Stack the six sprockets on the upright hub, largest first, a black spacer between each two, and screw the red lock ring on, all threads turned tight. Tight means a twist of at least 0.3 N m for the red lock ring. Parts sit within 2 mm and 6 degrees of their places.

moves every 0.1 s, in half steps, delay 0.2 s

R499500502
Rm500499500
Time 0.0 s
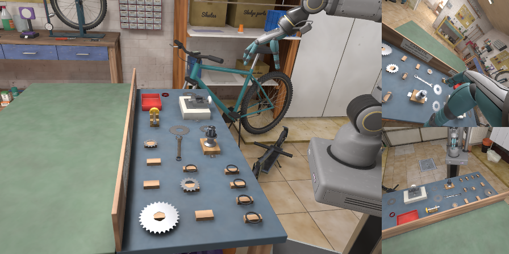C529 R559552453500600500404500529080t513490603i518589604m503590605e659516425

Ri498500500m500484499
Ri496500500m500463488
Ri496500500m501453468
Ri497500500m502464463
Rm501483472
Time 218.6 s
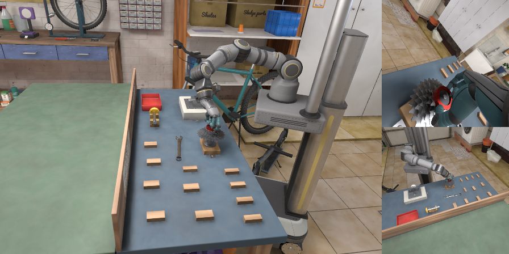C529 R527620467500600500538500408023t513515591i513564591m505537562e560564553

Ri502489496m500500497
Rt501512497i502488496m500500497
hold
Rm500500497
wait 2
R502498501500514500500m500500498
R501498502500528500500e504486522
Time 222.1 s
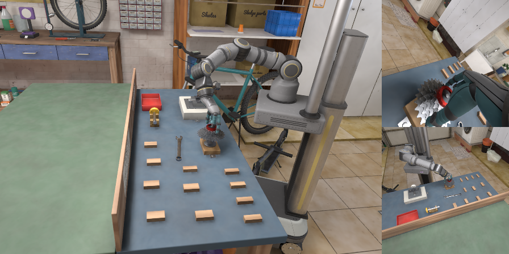C529 R527619470501600500539499408050t513497605i513583605m505536562e560563557

R493500508i500497501
hold
R495498503i500494502
R495498503
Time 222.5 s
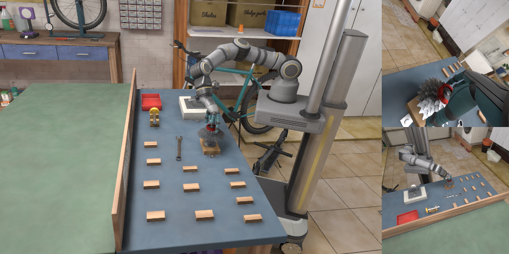C529 R526619472501600500539499408051t513497605i513586604m505536562e560564557

Ri499492502
R495500503i499492502
Ri499491502
R497500503i499490502
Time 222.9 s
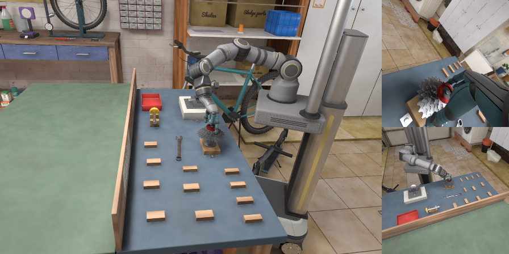C529 R526619471501600499539499408051t513497605i513586605m505536562e560564557

Ri499489501
Ri499489501
Ri499489501
R494500505i499489501
Ri499488502
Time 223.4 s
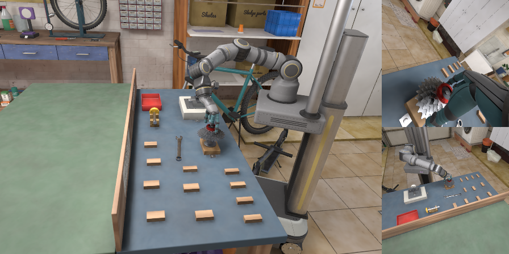C529 R526619471501600499539499408050t513497605i513584604m505536562e560564557

R493500504
R491500503
Ri498487502
R493500504
Ri498487502
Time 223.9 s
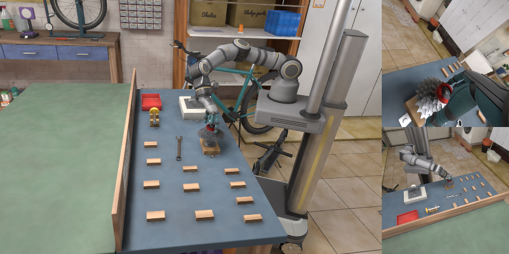C529 R525619471501600499539499408050t513497605i513584605m505536562e560564556

Ri499486502
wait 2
R497500503t500497499i499489502
R500500500i499490502
R503496497t500497500
R504492495t500499500
R503488497i500492502
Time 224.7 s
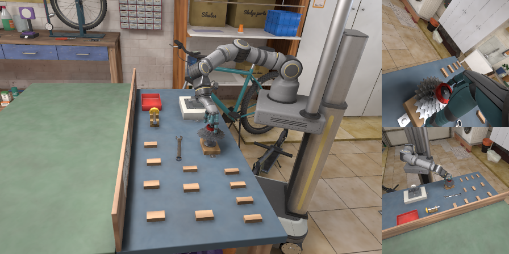C529 R526619470501600499539499408052t513495604i512582606m505536562e560564555

R501484498i500495501
R500484500i500497501
Ri500499500
Ri500503499
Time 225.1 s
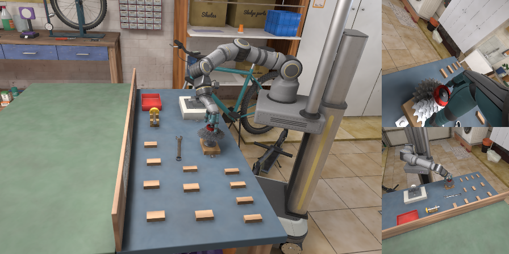C529 R526617469501600500539499408050t513494604i512577607m505536562e560563555

Ri500505499
R501498502i501508498
Ri501508498
Rt500503500i500505499
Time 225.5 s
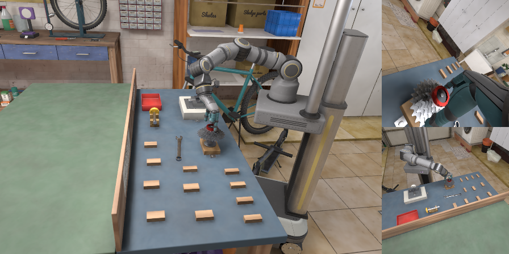C529 R526616469501600500539499408050t513494604i512577607m505536562e560563555

R502498499t500507496i500498494
R503498497t500511491i500494489
R504500495t500512487i500492488
R504500495t500508492i500495493
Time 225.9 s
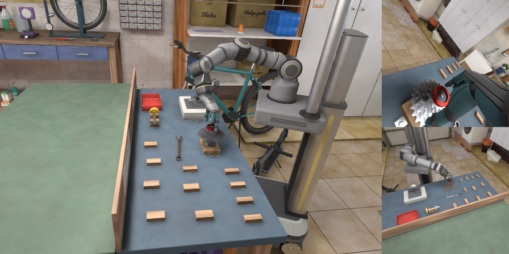C529 R526616469501600500539499408044t513500603i513577605m505536562e560563555

R504502495t500504499i500497500m500500499
R504506495t500499499i500499498m500500501
R503508497t500501499i500500499m500500501
R501510496t500505499i501494498m500500499
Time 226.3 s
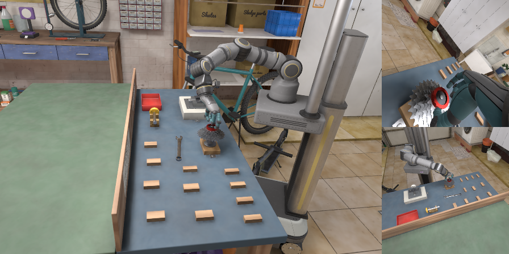C529 R527617468501600500539499408031t513509594i513570596m505536562e560563554

R501512498t500511498i501488497m500500497
R500512500t500500498i500500498m500501500
R501512502t500501498i500500498m499500500
R501510502t498495498i499506498m500500502
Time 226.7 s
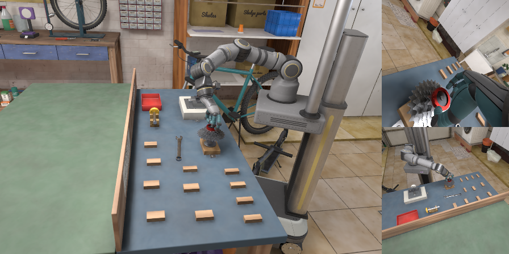C529 R527618467501600500539499408022t513514593i514563593m505537561e560564553

hold
R499502502
Rt501499500i500501500
hold
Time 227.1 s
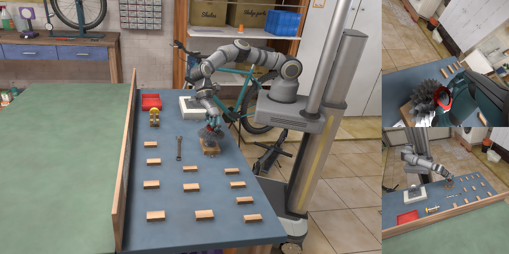C529 R527620467501600500539499408029t512510591i513569591m505537562e560564553

hold
Rt501505500i500495501
Rt501511500i501489501
Rt501506499i501494499m500500499
Rt501514497i502487495m500500497
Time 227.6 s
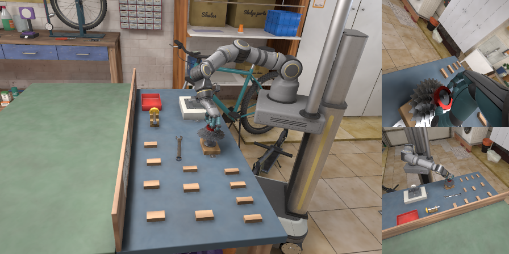C529 R527620467501600500539499408024t513514591i513565592m505537563e560564553

Rt502523492i504479489
Rt502525491i504478489m500500497
Rt503526490i505476488m500500497
R502498501500500500500t503526489
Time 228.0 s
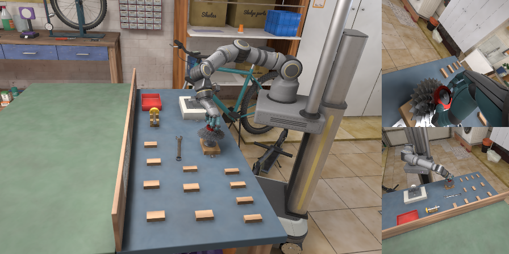C529 R527620467500600500538500408022t513515591i513564591m505537560e560564553

Rm500500497
hold
hold
R502498501498516499500m500500498
R502498501498532499500
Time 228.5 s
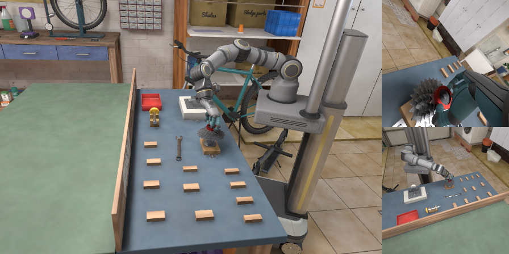C529 R527620467500600500538500408022t513515591i513563591m505537556e560564553

R501498502498548499500e508468536
R501498502500554500500m500501498
R501498502500556500500
R501498502498556499500
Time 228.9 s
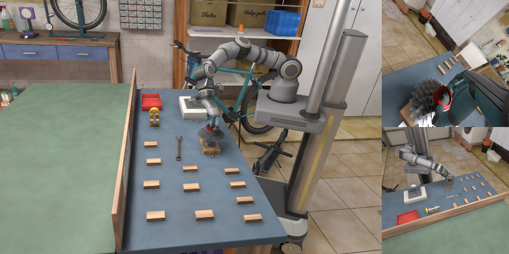C529 R527620467500600500519500402022t512515591i513563591m505537554e561560557

R501498502498556499500
R501498502498558499500
R501498502498558499500
R501500502499558502500
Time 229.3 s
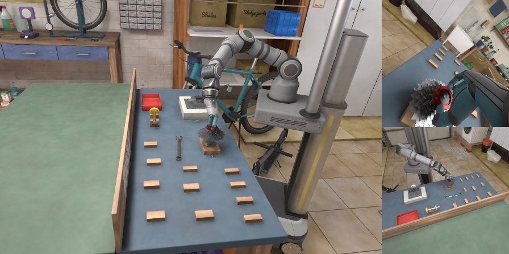C529 R527620467501600500490500401022t512515591i514563591m505538553e564551559

R501500502499556502500
R501500502500556500500
R501500502500556500500
R501500502500558500500
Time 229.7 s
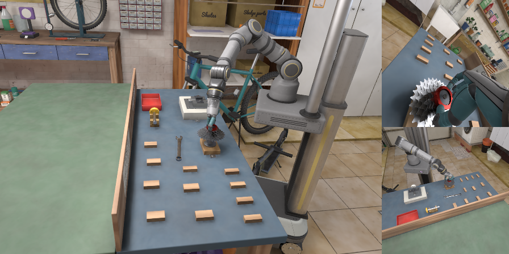C529 R527620467500600500461500408022t511515591i514563591m505538553e571540553

R501500502500558500500
R501500504500558500500
R501498504499558502500
R501498504499558502500t507526488i504477489
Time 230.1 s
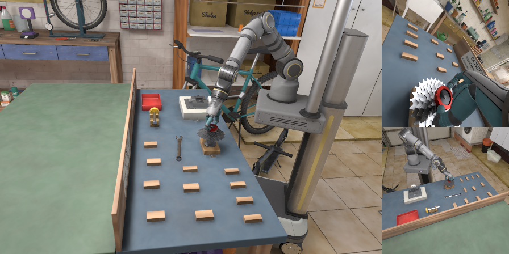C529 R527620467501600500435500424022t511516591i514563591m505538553e581531543

R501498504499558502500
R501498504500558500500e551494442
R499498502500558500500
R499498502500558500500
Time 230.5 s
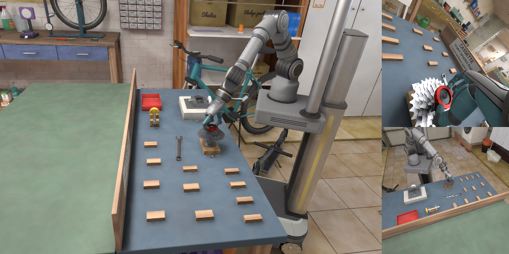C529 R527620468501600499415500447022t512516591i514564591m505538553e591528532

R499498502501558502500
R499498502501558502500
R501498502501558502500
R501498502500558500500
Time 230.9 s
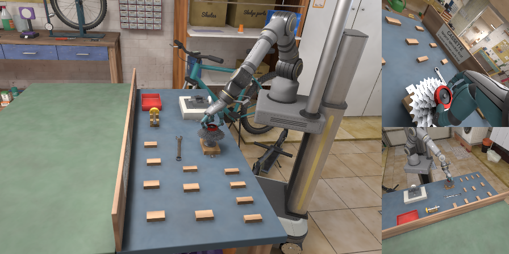C529 R527620468500600499403500474022t512516591i515564592m505538553e595529526

R501498502500558500500
R501498502500558500500
R501498502500558500500
R501498502500556500500
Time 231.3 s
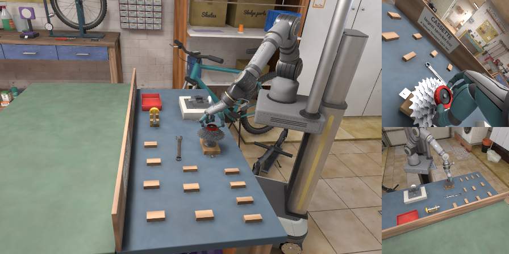C529 R527620467500600499400500504022t512516591i515564592m505538553e597532520

R501498502500540500500
hold
R501498502500512500500
hold
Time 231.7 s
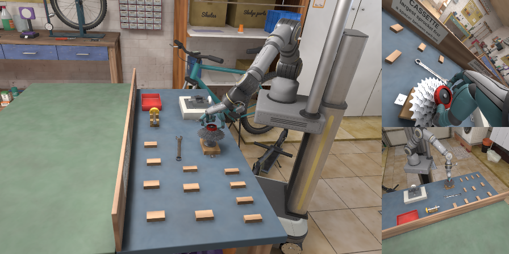C529 R527620467500600500404500527022t511516591i515564592m505538553e597535517

Rt508525487
hold
Rt506520492i501480492
R499498502t502507498i500493498
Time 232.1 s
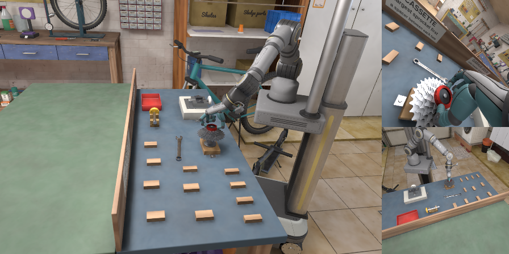C529 R527620467500600500404500529022t512517591i515564592m505538553e597535516

Rt499499500i501500500
R499496502t499498500i501501500
R499492502t499498500i500501500
R499486502t500498500i500502500
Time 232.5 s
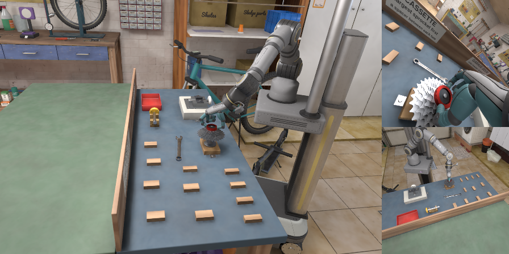C529 R527620467500600500404500530024t511515592i516566592m505538553e597535516

R499482502500494500500t498495500i499504500m500500501
R499484502500462500500t499495499i498504499m500499505
R499492502500424500500t501497499i498501499m500498506
R499496502500392500500t503499499m500499506
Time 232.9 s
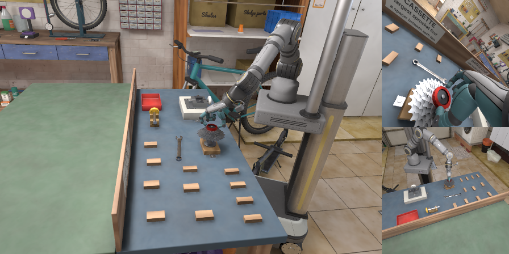C529 R527618467500600500403500526030t510511591i515569592m505537554e597534517

R501498502500376500500m500500505
R501500502498374499500
R501500502498376499500
R499500502498378499500m500500501
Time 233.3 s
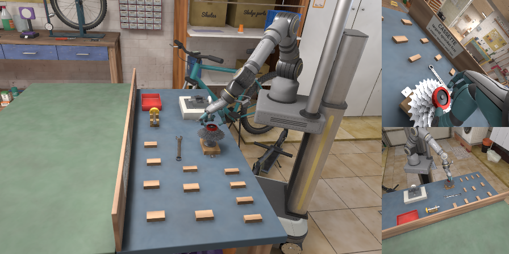C529 R527618467501600501406502467030t513510591i513569591m505536561e595528528

R498496501498378501500
R496492501495402503500
R492492500493436502500
R494496500
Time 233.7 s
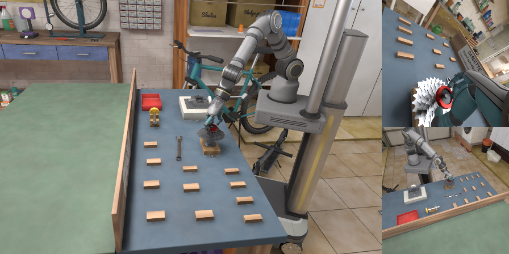C529 R528620468501600503443503418030t513510591i513569591m505536562e579533545

R496506501
R499508502
R499506502498500499500
hold
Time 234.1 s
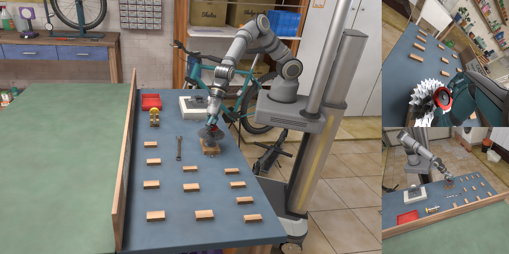C529 R527620467500600500455500411030t513510591i513569591m505536562e575537550

hold
hold
Rt501503500i500497500
Rt501509500i500491501
Rt500506500i500497500
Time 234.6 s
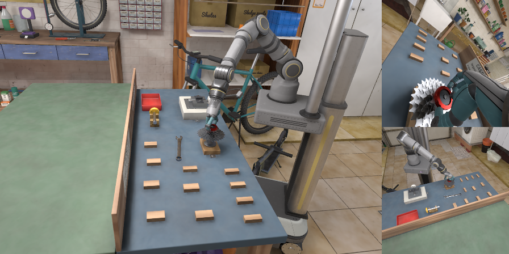C529 R527620467500600500454500411029t513510591i513568591m505536562e574537550

Rt501511498i502489497m500500498
Rt502520494i504482492m500500497
Rt503525491i505477488
Rm500500497
Rt502525489i500475487m500500497
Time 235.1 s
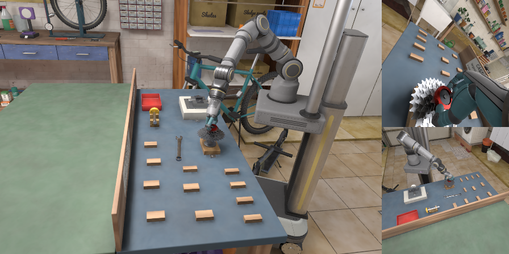C529 R527620467500600500454500411022t514516591i515564591m505536560e574537550

Rt504526489
Rm500500497
Rt509526489
hold
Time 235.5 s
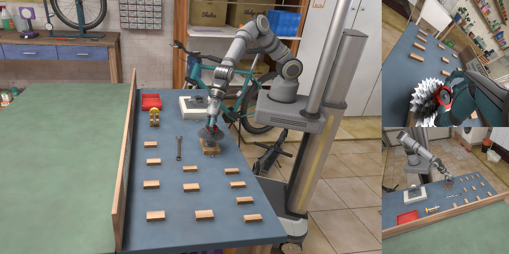C529 R527620467500600500455500411021t510516591i517563592m505536557e574537550

Rm500500498
R497498503500506500500
R497500503500520500500
R497500503500534500500t507526488i504476487m500501499
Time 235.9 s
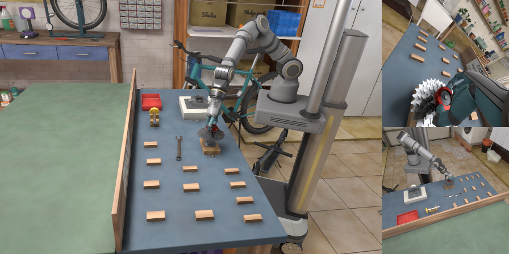C529 R527620467500600500455500411021t512516591i515563592m505537554e574537550

R497500503500546500500
R497500503500552500500
R497500503500554500500
R496498505499556502500
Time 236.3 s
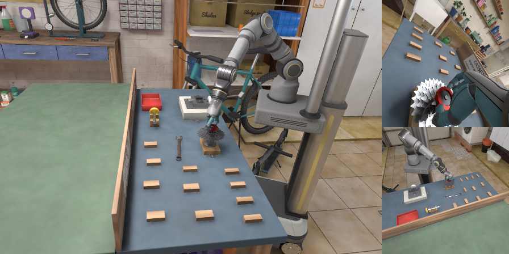C529 R527620467501600500442501419022t513516591i513563592m505537553e580532543

R496498505499556502500e559482434
R498498506498556501500
R498498506498556499500
R498498506500556500500
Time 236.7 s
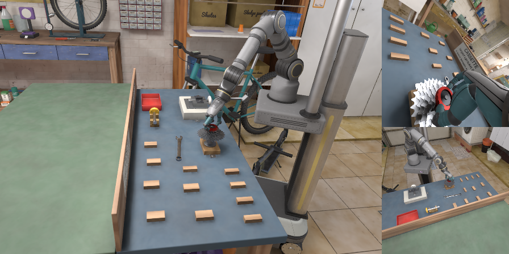C529 R527620467500600500422500437022t512516591i513564592m505537553e589529533

R498498506500556500500
R498498506500554500500
R498498508499546502500
R498496508499536502500
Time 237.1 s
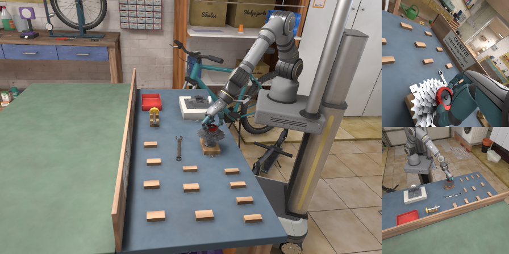C529 R527620467501600500408500461022t511516591i514564592m505537553e595529526

R498496508499528502500
R498496508500526500500
R498498508500524500500
R498498506502524501500
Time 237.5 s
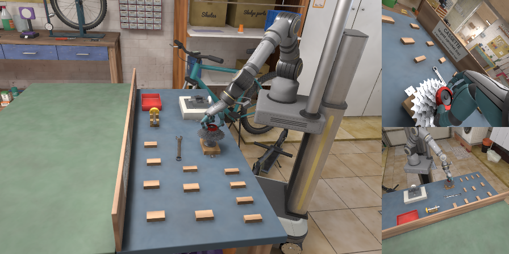C529 R527620467500600499403499477022t510516591i515564592m505537553e598530523

R500498506502522501500t510526488
R500498508501522498500
R500498508501522498500
R500498508501524498500
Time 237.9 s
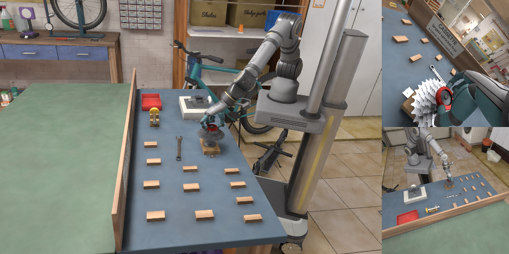C529 R527620467499600499401499486022t509516591i515564592m505537553e598530521

R500498508500524500500t512526488
R500498508500524500500
R500498508500522500500
R500498508501522498500
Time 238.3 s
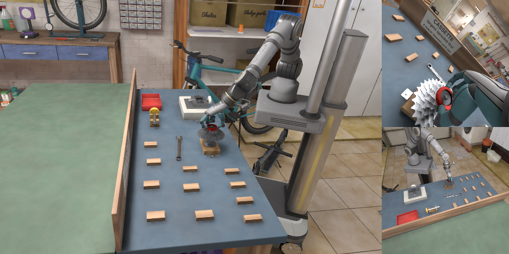C529 R527620466500600499400500496022t509516591i516564592m505537553e599531520

R500498508501522498500
R499498502500496500500
Rt513527487
hold
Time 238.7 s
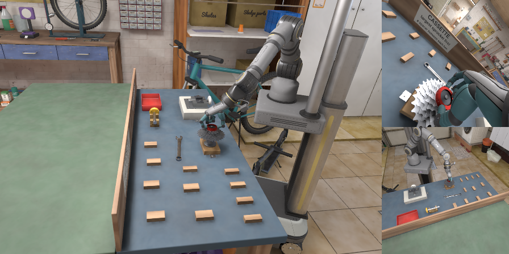C529 R527620466500600499400500504022t509516591i517564592m505537553e599532519

hold
R499498502
Rt508517494i500482492
Rt502503499i500497499
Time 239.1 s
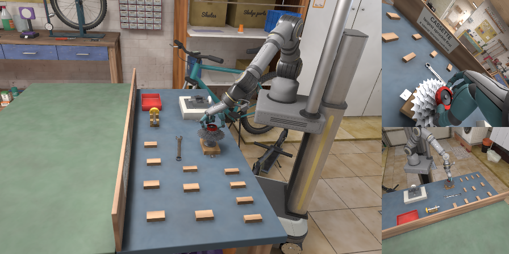C529 R527620467500600499400500498022t511516591i516564592m505537553e599532519

R499492502t500499500i500501500
R501480502t500498500i501502500
R501462502t499498500i500502500
R503440503t499497500i500503500
R507422504t499494500i499505500m500499503
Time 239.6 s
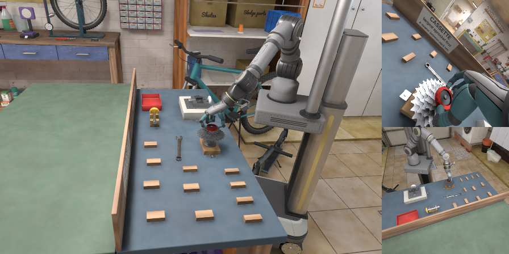C529 R527619467500600499400499499024t511514591i516566592m505537553e599531520

R517408505t500495500i498503499m500499506
R525404506t501497500i497502499m500499506
R527418506t502499499i498500499m500500505
R524438505m500500504
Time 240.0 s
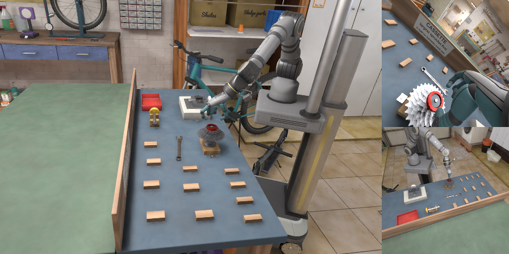C529 R529607467499600499400499500031t511509591i515570592m505536557e602526525

hold
hold
hold
hold
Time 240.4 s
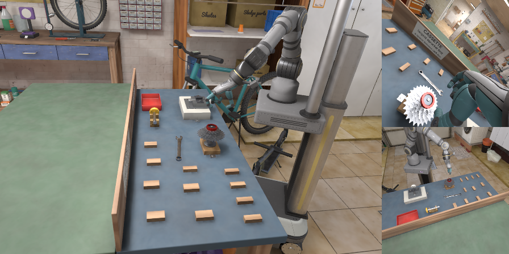C529 R532598467499600499400499500031t512509591i513570591m505536562e604524528

Rm500500501
R499498502
hold
hold
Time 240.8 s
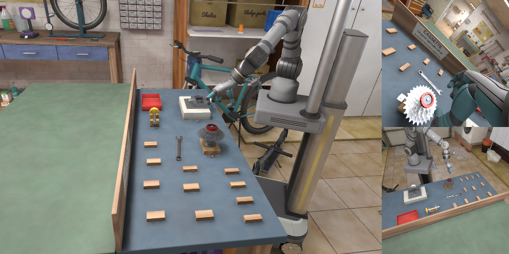C529 R532598467500600499400499500031t512509591i513570591m505536562e605524529

hold
hold
hold
R499498504
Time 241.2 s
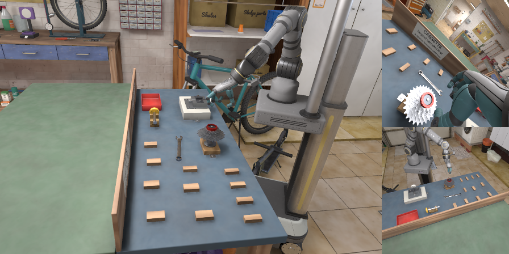C529 R532598467500600499400499500031t512509591i513570591m505536563e605524528

done
